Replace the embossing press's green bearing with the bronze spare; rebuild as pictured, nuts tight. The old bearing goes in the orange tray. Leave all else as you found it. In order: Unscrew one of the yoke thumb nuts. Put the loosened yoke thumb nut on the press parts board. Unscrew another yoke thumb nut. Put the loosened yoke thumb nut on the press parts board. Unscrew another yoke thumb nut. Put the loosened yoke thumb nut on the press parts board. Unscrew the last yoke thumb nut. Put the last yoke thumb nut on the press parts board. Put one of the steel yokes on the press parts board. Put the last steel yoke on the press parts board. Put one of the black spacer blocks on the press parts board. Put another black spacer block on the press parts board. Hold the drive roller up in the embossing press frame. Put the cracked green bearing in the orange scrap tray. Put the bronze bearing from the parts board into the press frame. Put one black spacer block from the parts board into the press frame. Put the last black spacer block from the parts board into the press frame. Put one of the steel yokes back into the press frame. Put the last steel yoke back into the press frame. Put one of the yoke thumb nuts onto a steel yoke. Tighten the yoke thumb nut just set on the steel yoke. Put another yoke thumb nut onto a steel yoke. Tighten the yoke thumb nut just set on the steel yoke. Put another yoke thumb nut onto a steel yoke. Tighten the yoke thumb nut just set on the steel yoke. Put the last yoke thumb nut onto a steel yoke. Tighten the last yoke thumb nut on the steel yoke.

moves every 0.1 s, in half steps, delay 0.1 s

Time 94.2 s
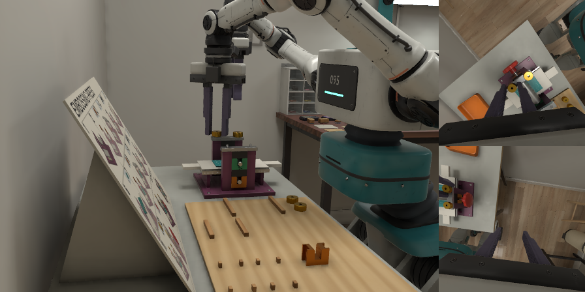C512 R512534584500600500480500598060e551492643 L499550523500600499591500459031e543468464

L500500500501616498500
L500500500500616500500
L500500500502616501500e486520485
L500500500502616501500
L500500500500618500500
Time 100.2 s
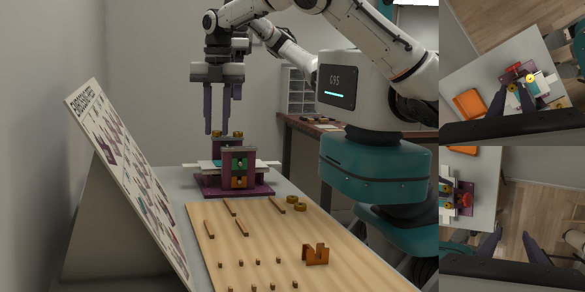C512 R512534584500600500480500598060e551492643 L499550523500600500598500479030e544468464

L500500500500612500500
L500500500500612500500
L500500500500612500500e485520489
L500500500500614500500
L500500500500614500500
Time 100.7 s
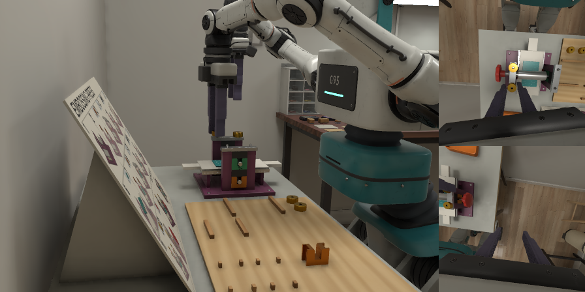C512 R512534584500600500480500598060e551492643 L499550523500600500529500404030e539474460

L500500500500612500500
L500500500500612500500
L500500500500612500500
L500500500500614500500
L500500500500614500500
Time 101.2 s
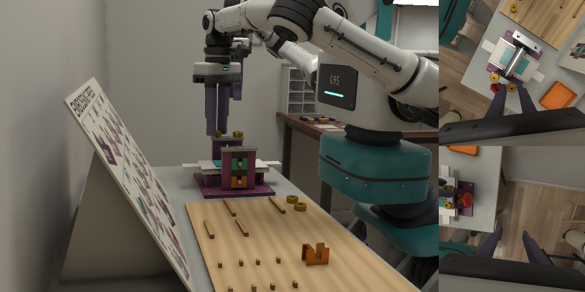C512 R512534584500600500480500598060e551492643 L499550523500600500429500430030e534481457

L500500500500612500500e493516496
L500500500500612500500
L500500500500614500500
L499502502500614500500
L500502500500612500500
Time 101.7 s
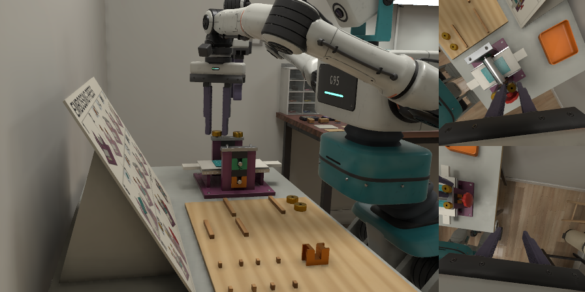C512 R512534584500600500480500598060e551492643 L499550523500600500405500531030e532487455

L500500500500612500500
L500500500500612500500
L500500500500606500469
L500500500498566499500
hold
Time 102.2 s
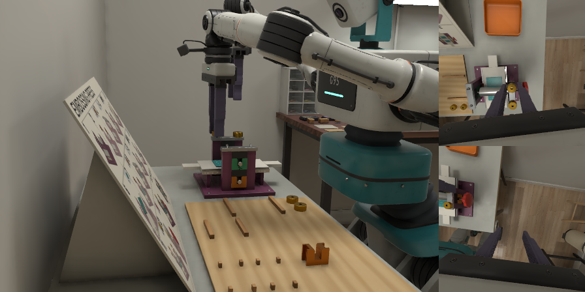C512 R512534584500600500480500598060e551492643 L499550523500600501476499597030e530493455

L500500500500502500500
L500500500500492500500e503492499
L500500500500452500500e504486501
L500500500500408500500
L499500502500390500500
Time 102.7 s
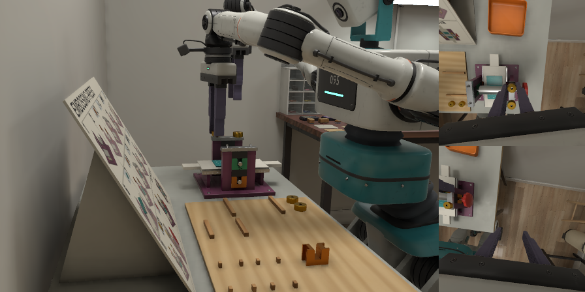C512 R512534584500600500480500598060e551492643 L499550523500600500455500589023e530491455

L499500502500388500500
L499500502500386500500
L499500502500386500500e509476503
L499500502500388500500
L499500502500388500500
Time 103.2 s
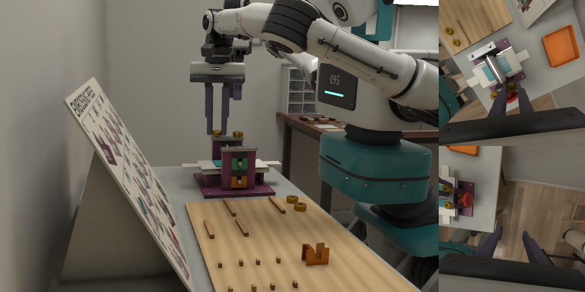C512 R512534584500600500480500598060e551492643 L499550523500600500400500502023e532486455

L499500502500386500500
L499500502500386500500
L497500501500388500500
L497500501500388500500e515474511
L497500501500386500500
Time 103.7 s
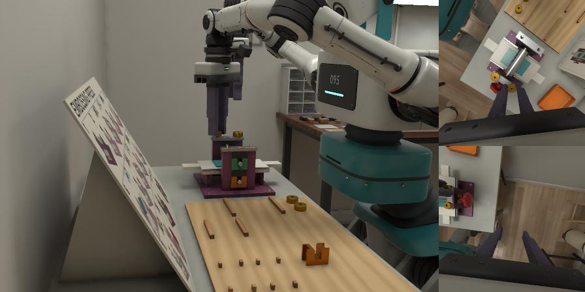C512 R512534584500600500480500598060e551492643 L500549523500600500451500413023e534481456

L497500501500386500500
L497500501500386500500
L497500501499386502500
L497500501499388502500
L498500499500388500500e521472520
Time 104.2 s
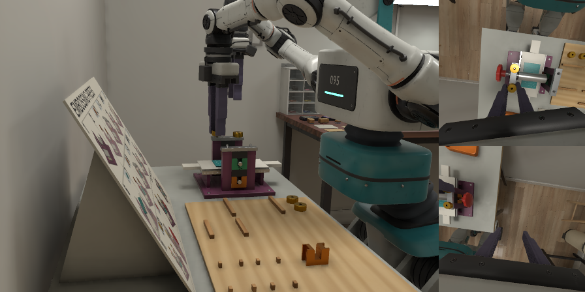C512 R512534584500600500480500598060e551492643 L500549523500600500555500416023e539474459

L498500499500386500500
L498500499498394499500
L498498499498436499500
L498494499499478502500
hold
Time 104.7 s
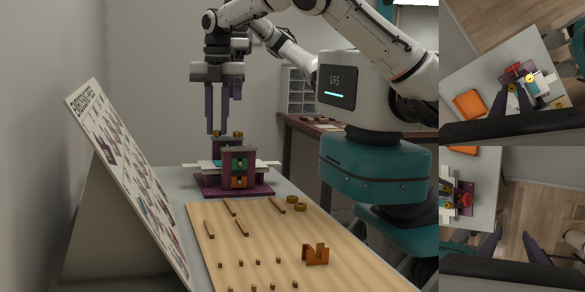C512 R512534584500600500480500598060e551492643 L499549523501600500599499484023e544468464

hold
hold
L504482495500504500500
L509466486500514500500
L523472463501536498500
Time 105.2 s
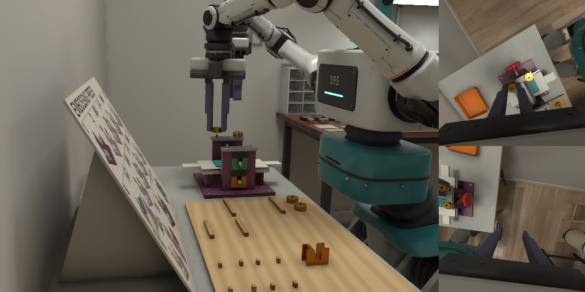C512 R512534584500600500480500598060e551492643 L500546522499600500598501482023e545467464

L539490439501558498500
L547498423500572500500
L551498418500580500500
L552500416498582499500
L552502414497582497500
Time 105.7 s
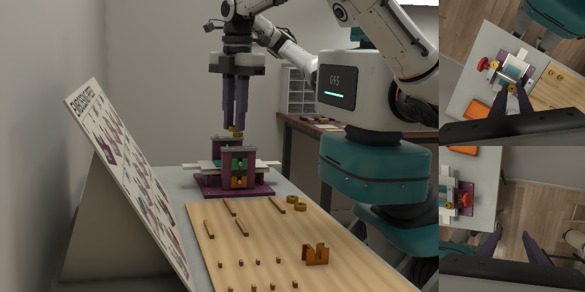C512 R512534584500600500480500598060e551492643 L511543504499600501569501428023e549464442

L552502414499582497500
L552504416499582497500e535524408
L551512418498582499500
L550524420498584499500
L547540423499584497500
